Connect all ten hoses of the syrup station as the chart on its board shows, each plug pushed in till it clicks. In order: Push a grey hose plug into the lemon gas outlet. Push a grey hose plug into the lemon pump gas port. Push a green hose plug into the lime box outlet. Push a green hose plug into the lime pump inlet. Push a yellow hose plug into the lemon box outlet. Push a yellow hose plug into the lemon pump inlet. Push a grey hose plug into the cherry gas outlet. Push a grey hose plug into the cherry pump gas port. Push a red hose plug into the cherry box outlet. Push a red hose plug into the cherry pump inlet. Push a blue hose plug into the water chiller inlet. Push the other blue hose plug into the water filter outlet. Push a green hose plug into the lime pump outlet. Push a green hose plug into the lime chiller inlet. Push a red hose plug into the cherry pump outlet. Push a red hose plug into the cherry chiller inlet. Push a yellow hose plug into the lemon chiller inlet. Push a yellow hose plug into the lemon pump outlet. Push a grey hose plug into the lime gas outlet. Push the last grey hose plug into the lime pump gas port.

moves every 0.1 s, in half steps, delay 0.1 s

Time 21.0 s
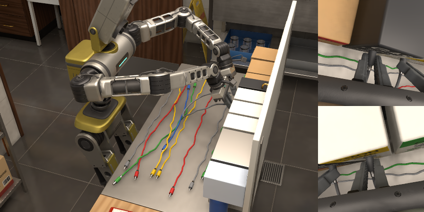C538 R569782606548588500465519408014e492717559 L576782627530583452468462413014e520723710

R518500486500502496500 L518498496498498496500
R509500493500502498500 L510498497500500498500
R504500498500502500500 L506500497
R502500498 L504500498500500498500
R502500498500500500510 L506500497500500498510
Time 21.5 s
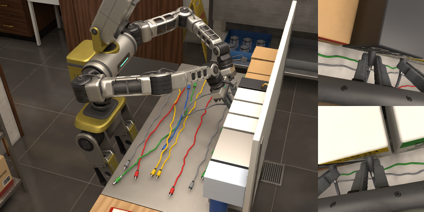C538 R569782606548588500465519408014e492716558 L576782627529583453468462413014e520723711

R502500498500500500509 L506500497500500498509
hold
hold
R498496502 L498496502
R488478501 L491480513e491484511
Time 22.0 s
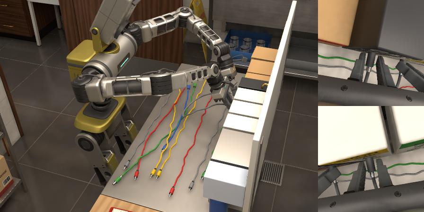C538 R569782606548588500465519408023e492716558 L577782627530583453468462413023e520723711

R474454499500502500497 L487462526500498500497e481482526
R460438487500512500500 L485446544500492500500e470486540
R453438473500524502500 L487442562502486500500e461484547
R460460464500532502500 L498458571504476500500
R469486459498536504500 L510480569504468500500
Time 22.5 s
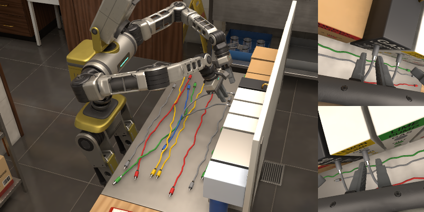C538 R560769602547588495455519413020e489705552 L574770638534583456475463411020e513719719

R479500456498538504500e491480493 L520496566504466498500
R481508456500538502500e496486496 L522506564504466498500
R481512456500538502500 L521510560504466498500
R479516456500536502500 L521512560506466497500
R481518456500536502500 L524518564506466497500
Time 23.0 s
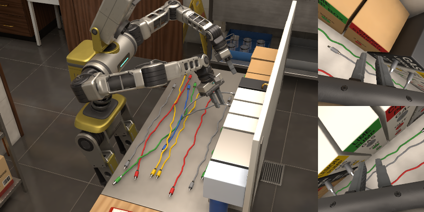C538 R554770590540589479427518434020e487701549 L578770656548583472504466406020e506720726

R479520456498538502500 L524520564504466498500
R479524454498538502500 L522522566504466498500
R479528454500536502500 L522524566504466498500
R478530452500538502500 L522528566505466495500
R479532454500538502500 L522534566506466497500
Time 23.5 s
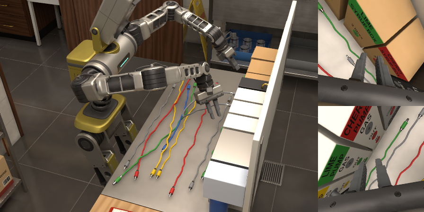C538 R548777578529590466408516464020e487702546 L584776674555583492533469411020e503722728

R479536454500536502500 L522538568504466498500
R476542452500536504500 L522542570504466498500
R476544450498538502500 L522548570504466498500
R476548452498538502500 L524552570504466498500e515506490
R476552452500536502500 L524558572506466497500e518504486
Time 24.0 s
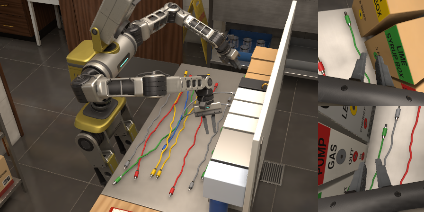C538 R542788564513590458401514499020e487708543 L590788693556582514560472425020e504724728

R476556450500536502500 L524560572505466495500e522510479
R476558450500536502500 L522560570504468496500e522516479
R479554454500534502500 L519556562504470498500e522516477
R484542466500526502500 L516544549504478500500e522514477
R489528477500518500500 L510528531502486500500
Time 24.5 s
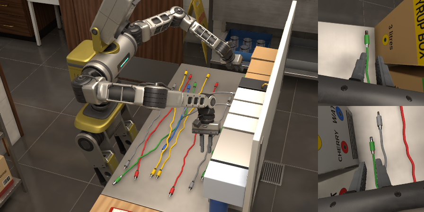C538 R536803551497590457406512531020e487717538 L596804712551579534579473445020e510728723

R493514489 L504512516500492498500
R498504496500502500500
L500500500
hold
R500502500 L502502502
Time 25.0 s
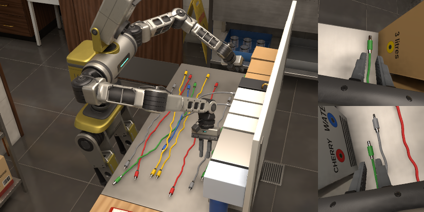C538 R535805549494590457408512537020e487720537 L597807715550579536581472449020e511729721

R499516492 L509514507
R498534484 L518530514
R499550476 L526544519
R499556474 L531548521
R497554476e495548491 L529546521
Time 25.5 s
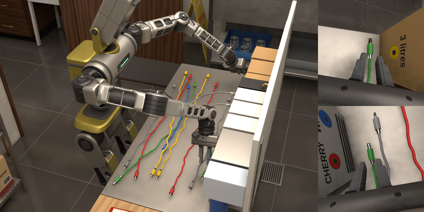C538 R535813545494590457408512537020e487724536 L601814718550579536581472449020e514732717

R497546478 L522538518
R498534482 L516528512
R499522488 L513518509
L507510505
R498502498e497510494 L500504502502498502500
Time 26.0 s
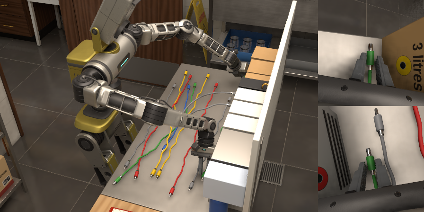C538 R534823541494590457408512537020e486733535 L606822722550579536581472449020e519739709

R494500503500500504500e498512496 L489500505505498507500
R491502505503500508500e498510498 L479500509510500515500
R491500507503500508500e498504500 L475502513510500517500
R490502503503500506500e500502500 L477504511510500515500
R494502503503500508500e500504504 L487504508510500515500
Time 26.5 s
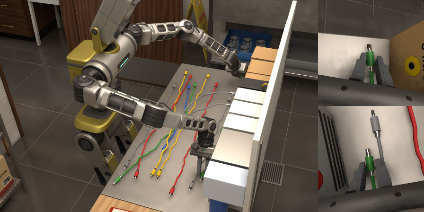C538 R532823541490590458407507537020e485735534 L602823724541581542584484448020e519739709

R498500502503500508500e503508506 L496504500510500517500
R502500502503500508500 L500504498510500515500
R502502500503500506500 L500504500510500513500
R500502500502500504500 L500502500505500507497
L500500500502500504509
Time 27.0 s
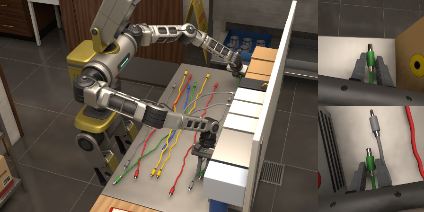C538 R532824542485591460407500537020e485736536 L601824724530582549585500447020e522741703

L500500500500500500500
hold
hold
R500500500500500500480 L502498500500500500481
hold
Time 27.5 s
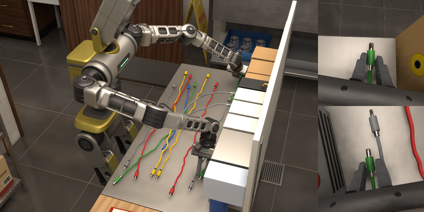C538 R532824542484591461407500537020e485737536 L601824724530582549585500447017e523742702

L500500500
hold
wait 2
R496476502498492500500 L496480500500506500500
R493450507498484500500 L492458501500512500500
R489424511500478500500 L484434502500516500500e473442562
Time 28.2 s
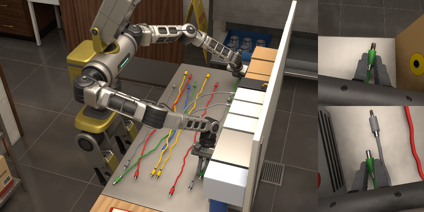C538 R532822542485590460406500535014e485735535 L601822724531582548584500446014e522740704

R486410516500472500500 L480420500500520500500e464440569
R482404522500468500500 L476412499500524500500e452444572
R477404529500466502500 L472410499500526500500
R472410535500466502500 L464414498500528500500
R469418544500466500500 L455418495500530500500
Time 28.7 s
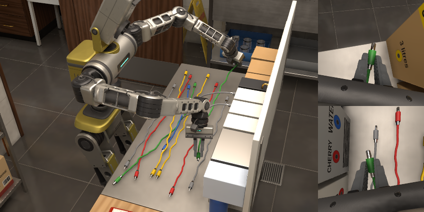C538 R527798547497590457400500508014e481716527 L595801724540582541571500430014e510726722

R468426552500464500500 L447424492500530502500
R469434558500464502500 L441430491500530502500
R472446558500466502500 L440438489500532500500
R480454557500464500500 L442446487500534500500
R488462554500464500500 L448458482500534500500
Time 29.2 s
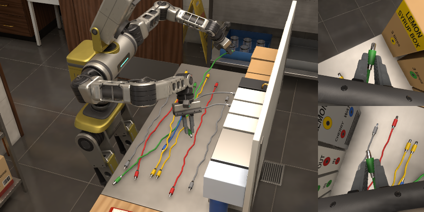C538 R519779561511590459403500474014e478703527 L580780722551582528548500412014e488725737

R496468549500464500500 L455466477500532500500
R505476546500464502500 L465474474500532502500
R513484545500464502500 L472482469500534502500
R519490544500464500500 L478492466500534500500e472516505
R525496541500464500500 L484498466500532500500
